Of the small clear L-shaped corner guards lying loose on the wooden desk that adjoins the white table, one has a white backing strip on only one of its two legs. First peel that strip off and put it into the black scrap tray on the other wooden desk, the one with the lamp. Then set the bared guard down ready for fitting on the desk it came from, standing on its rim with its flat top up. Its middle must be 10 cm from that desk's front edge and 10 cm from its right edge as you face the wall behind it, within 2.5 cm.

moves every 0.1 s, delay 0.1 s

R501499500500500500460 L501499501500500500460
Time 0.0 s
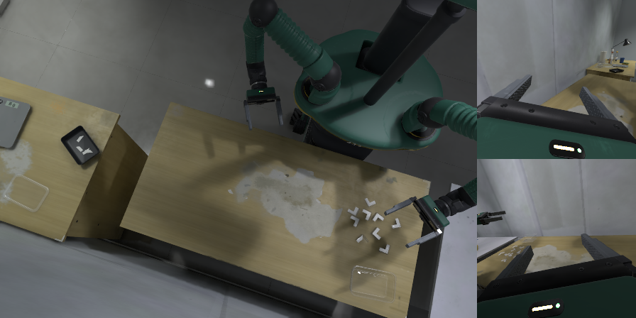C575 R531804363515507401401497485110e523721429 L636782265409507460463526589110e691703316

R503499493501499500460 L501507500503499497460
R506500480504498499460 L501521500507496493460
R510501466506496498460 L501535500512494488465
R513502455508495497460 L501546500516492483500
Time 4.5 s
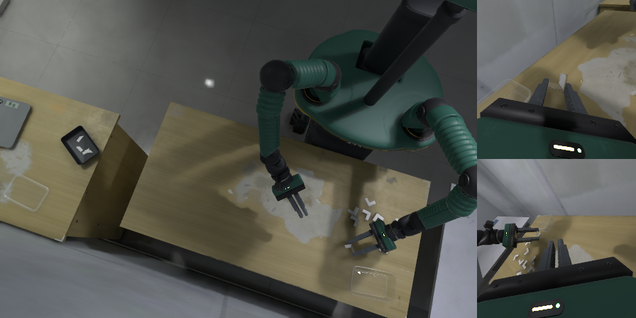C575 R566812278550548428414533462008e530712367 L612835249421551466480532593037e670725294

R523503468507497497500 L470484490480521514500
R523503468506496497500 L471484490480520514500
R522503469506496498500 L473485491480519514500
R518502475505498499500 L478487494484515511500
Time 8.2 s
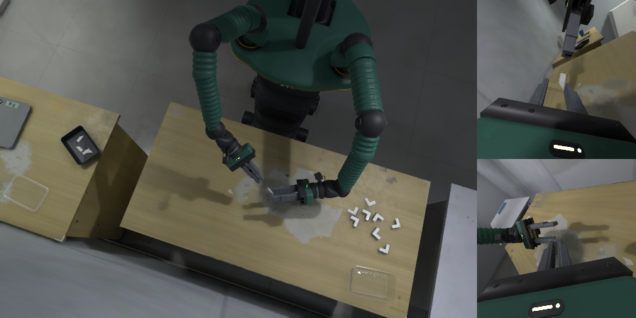C575 R525815314562555445422545456008e479719403 L535824301401511491501571571037e612751348

B498494500
B500496500
B500492500
B500487500
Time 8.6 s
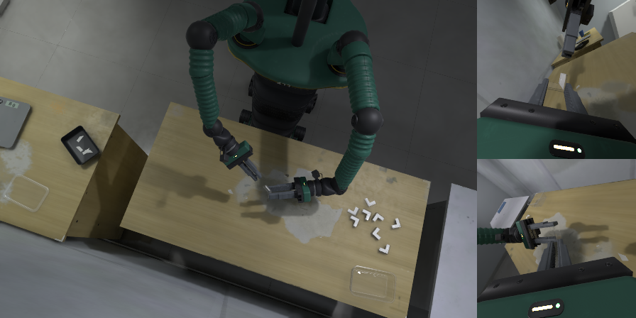C575 R523815315562556445422545456008e476719406 L534825303401510491501570571037e609751351

B500481500
B500474500
B500469500
B500465501
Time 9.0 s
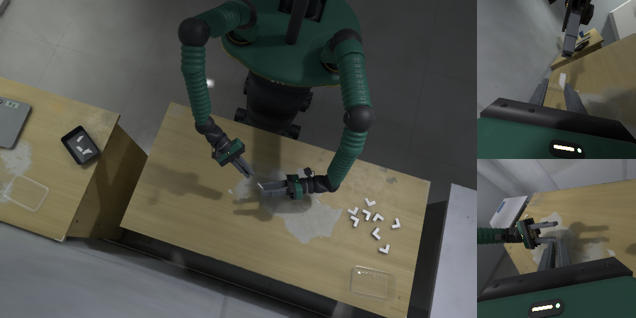C575 R514815319562556445422544456008e467719409 L524825306401510491501571571037e600751353

B500461501
B500456500
B500451500
B500447500
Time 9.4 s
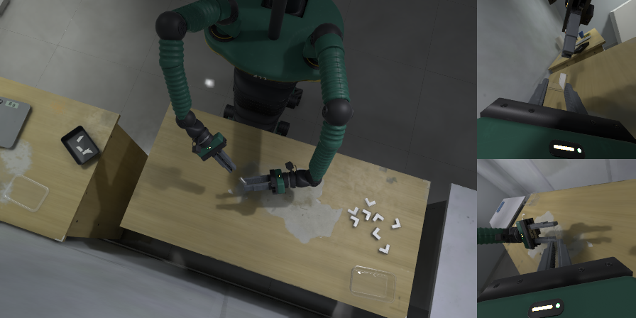C575 R496815324562556445422544456008e450719414 L507825311401510491501571571037e584751359

B500443500
B500440500
B500437500
B500435500
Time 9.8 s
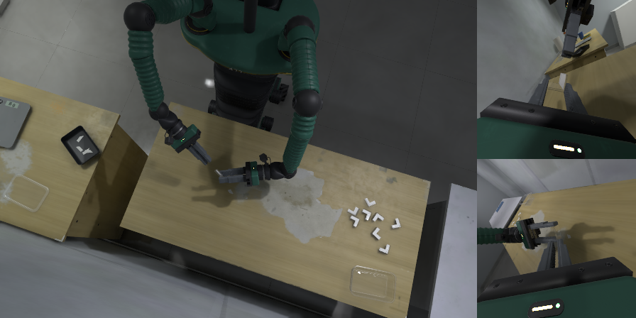C575 R471815332562555445422545456008e426719422 L481825320401510491501571571037e559751366

B500433500
B500431500
B500429500
B500429500
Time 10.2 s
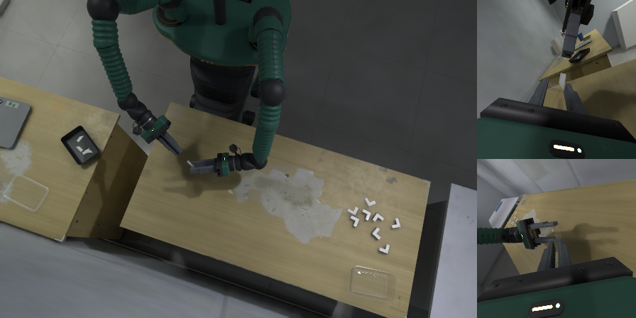C575 R442815342562555445422545456008e398719431 L452825329401510491501571571037e531751376

B500429500
B500429499
B500429500
B500430500
